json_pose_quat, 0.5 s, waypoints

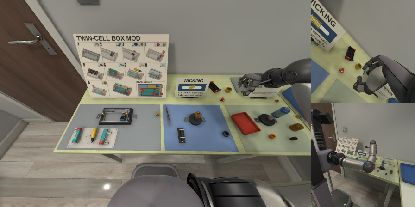R 451 -385 104, 0 0 -100, 100 -10 0, 13, tips 14 21 90, 14 57 92, 5 36 63, -8 33 55. Base. Camera 122 0 456, 58 1 -82, 1 -100 0
{"arm": {"position": [0.451, -0.385, 0.104], "rotation": [0.002, 0.741, 0.672, 0.000], "gripper": 0.013, "thumb": [0.014, 0.021, 0.090], "index": [0.014, 0.057, 0.092], "middle": [0.005, 0.036, 0.063], "ring": [-0.008, 0.033, 0.055]}, "base": [0.000, 0.000, 0.000]}

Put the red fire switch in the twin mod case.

{"arm": {"position": [0.466, -0.376, 0.067], "rotation": [0.008, 0.548, 0.837, 0.010], "middle": [0.005, 0.037, 0.062]}}
